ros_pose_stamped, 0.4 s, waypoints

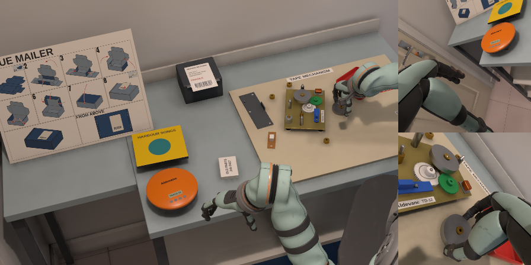R 287 -495 22, 0 -1 -100, 68 -74 0, 30, tips 13 10 104, 13 68 105, 6 37 58. L 391 102 194, 0 0 -100, -100 0 0, 81, tips 13 10 103, 18 -89 104, 3 -89 105. Base. Camera 83 775 1222, 33 -62 -71, -92 -39 -8
right_pose: {position: {x: 0.2869, y: -0.4950, z: 0.0221}, orientation: {x: 0.932, y: 0.363, z: -0.001, w: 0.003}}
right_gripper: {position: 0.0302}
right_thumb: {thumb_x: 0.0128, thumb_y: 0.0098, thumb_z: 0.1044}
right_index: {index_x: 0.0127, index_y: 0.0685, index_z: 0.1055}
right_middle: {middle_x: 0.0056, middle_y: 0.0368, middle_z: 0.0583}
left_pose: {position: {x: 0.3911, y: 0.1024, z: 0.1937}, orientation: {x: -0.707, y: 0.707, z: 0.001, w: 0.000}}
left_gripper: {position: 0.0806}
left_thumb: {thumb_x: 0.0128, thumb_y: 0.0103, thumb_z: 0.1033}
left_index: {index_x: 0.0178, index_y: -0.0890, index_z: 0.1043}
left_middle: {middle_x: 0.0034, middle_y: -0.0895, middle_z: 0.1053}
base: {forward: 0.0000, left: 0.0000, turn_left: 0.000}

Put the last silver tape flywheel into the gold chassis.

right_pose: {position: {x: 0.2882, y: -0.4946, z: 0.0379}, orientation: {x: 0.932, y: 0.363, z: -0.001, w: 0.002}}
right_gripper: {position: 0.0152}
right_thumb: {thumb_x: 0.0137, thumb_y: 0.0210, thumb_z: 0.1035}
right_index: {index_x: 0.0137, index_y: 0.0567, index_z: 0.1045}
right_middle: {middle_x: 0.0056, middle_y: 0.0368, middle_z: 0.0556}
left_pose: {position: {x: 0.3913, y: 0.1023, z: 0.1936}, orientation: {x: -0.707, y: 0.707, z: 0.001, w: 0.000}}
